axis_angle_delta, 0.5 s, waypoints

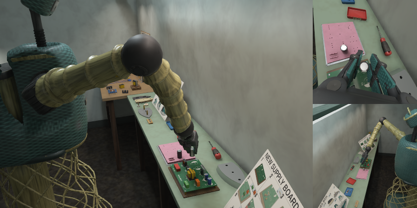R 684 -166 106, 32 56 -77, 87 -50 0, 23. Camera 343 -1324 778, 14 93 -34, 98 -18 -7

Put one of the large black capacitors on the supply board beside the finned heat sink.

position: 1.2 -4.8 -2.8; rotation: -0.02 0.03 1.00 17.9; gripper: 1.2
